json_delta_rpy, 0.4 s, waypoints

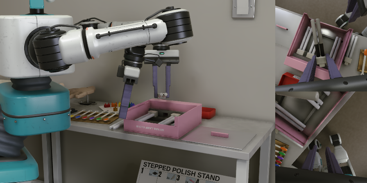R 332 -40 80, -19 9 -98, -42 -91 0, 30. L 525 27 113, -12 -22 -97, -88 47 0, 32. Base. Camera -234 -1244 416, 45 87 -19, 89 -46 -1

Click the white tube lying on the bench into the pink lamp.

{"right": {"position": {"x": -14.1, "y": 53.3, "z": 0.3}, "rotation": {"roll": -1.5, "pitch": -3.7, "yaw": 16.0}}, "left": {"position": {"x": 20.3, "y": 22.2, "z": 2.4}, "rotation": {"roll": -6.9, "pitch": 3.3, "yaw": 14.9}, "grip": 0.00}}
